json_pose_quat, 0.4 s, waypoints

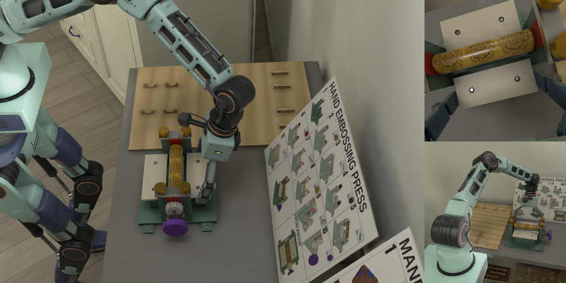R 526 -229 66, -30 0 -96, 0 100 0, 138. Base. Camera 575 -966 1046, -1 65 -76, 100 -2 -3
{"arm": {"position": [0.526, -0.229, 0.066], "rotation": [0.150, 0.002, -0.989, 0.001], "gripper": 0.138}, "base": [0.000, 0.000, 0.000]}

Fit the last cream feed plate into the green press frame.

{"arm": {"position": [0.539, -0.228, 0.178]}}
